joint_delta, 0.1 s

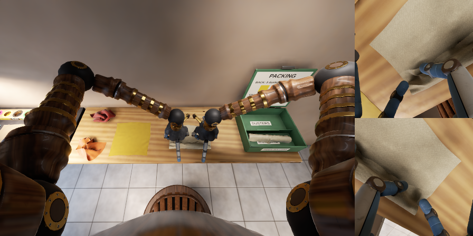R joints 40 89 -132 124 -123 57 12, 493 -170 56, 8 0 -100, -11 -99 -1, 40, tips 0 -30 179, 146 0 158, 0 30 179, -146 0 157. L joints 21 83 -124 116 -119 64 22, 496 5 56, 9 0 -100, 11 -99 1, 40, tips 0 30 179, 143 0 160, 0 -29 178, -145 0 159. Torso joints 460. Base. Head 0 56. Camera 109 -1 872, 55 0 -83, 0 -100 0

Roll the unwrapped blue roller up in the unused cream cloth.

R509491489538465521536500t500500500i500500500m500500500r500500500 L499494493536477517539501t500500500i504500496m500500500r498500499 B500500500
